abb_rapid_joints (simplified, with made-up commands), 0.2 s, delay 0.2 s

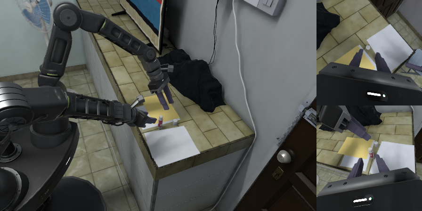R joints -49 44 1 104 33 0 129, 440 322 124, 34 68 -66, 89 -45 0, 42. L joints 23 5 -12 111 15 34 117, 500 441 120, 49 -11 -86, -22 -98 0, 42. Torso joints 538. Camera 606 -362 857, -14 72 -68, 96 26 8
T_ROB_R: MoveAbsJ [-48.6,43.5,1.0,104.2,33.4,0.3,128.5], v10, fine, tool0;
T_ROB_R: g_MoveTo 41.8;
T_ROB_L: MoveAbsJ [23.2,4.7,-12.4,111.1,14.9,33.9,116.7], v10, fine, tool0;
T_ROB_L: g_MoveTo 41.9;
Set_torso [538.5];

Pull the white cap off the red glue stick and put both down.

T_ROB_R: MoveAbsJ [-51.6,42.3,-2.3,104.1,34.3,2.9,129.2], v80, fine, tool0;
T_ROB_L: MoveAbsJ [22.4,3.6,-12.4,111.4,12.7,34.2,120.0], v30, fine, tool0;
